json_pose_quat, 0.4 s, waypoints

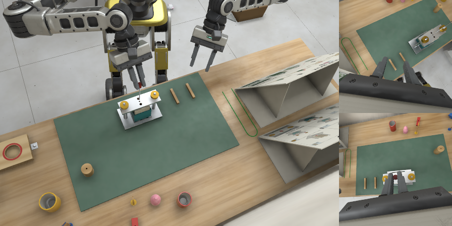R 479 -28 222, 49 22 -85, 41 -91 0, 11. L 395 187 189, 47 -24 -85, -45 -89 0, 44. Base. Camera 949 -64 959, -44 14 -89, 12 99 10
{"right": {"position": [0.479, -0.028, 0.222], "rotation": [0.059, -0.940, -0.199, -0.271], "gripper": 0.011}, "left": {"position": [0.395, 0.187, 0.189], "rotation": [0.064, 0.936, -0.220, 0.266], "gripper": 0.044}, "base": [0.000, 0.000, 0.000]}

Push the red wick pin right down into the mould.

{"right": {"position": [0.479, -0.028, 0.216], "rotation": [0.060, -0.940, -0.199, -0.271], "gripper": 0.000}, "left": {"position": [0.395, 0.187, 0.188], "rotation": [0.064, 0.936, -0.223, 0.264]}}
